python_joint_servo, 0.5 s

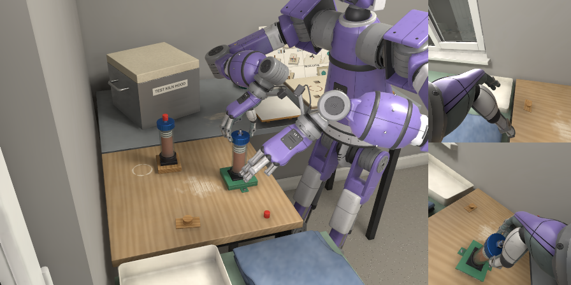R joints 69 38 -73 135 31 -115 100, 371 -103 171, -2 1 -100, 93 -37 -2, 51, tips 15 12 125, 23 78 125, 6 77 125, -10 43 55. L joints 78 58 -64 116 54 -60 80, 511 139 254, 9 -49 -87, -98 -18 0, 96, tips 15 9 124, 23 -103 125, 6 -103 125, -10 -40 66. Torso joints 518. Base. Camera 1072 714 818, -50 -68 -53, -81 59 0
right.servo_j([1.212, 0.657, -1.275, 2.362, 0.549, -2.010, 1.739])
right.gripper.move(0.051)
right.move_thumb(0.015, 0.012, 0.125)
right.move_index(0.023, 0.078, 0.125)
right.move_middle(0.006, 0.077, 0.125)
right.move_ring(-0.010, 0.043, 0.055)
left.servo_j([1.355, 1.012, -1.124, 2.028, 0.948, -1.052, 1.393])
left.gripper.move(0.096)
left.move_thumb(0.015, 0.009, 0.124)
left.move_index(0.023, -0.103, 0.125)
left.move_middle(0.006, -0.103, 0.125)
left.move_ring(-0.010, -0.040, 0.066)
torso.move(0.518)
base.move(0.000, 0.000, 0.000)

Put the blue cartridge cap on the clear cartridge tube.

right.servo_j([1.265, 0.716, -1.336, 2.387, 0.572, -1.892, 1.681])
right.gripper.move(0.052)
right.move_thumb(0.015, 0.011, 0.124)
right.move_index(0.023, 0.079, 0.125)
right.move_middle(0.006, 0.079, 0.125)
left.move_thumb(0.015, 0.009, 0.125)
left.move_index(0.023, -0.103, 0.126)
left.move_ring(-0.010, -0.040, 0.065)
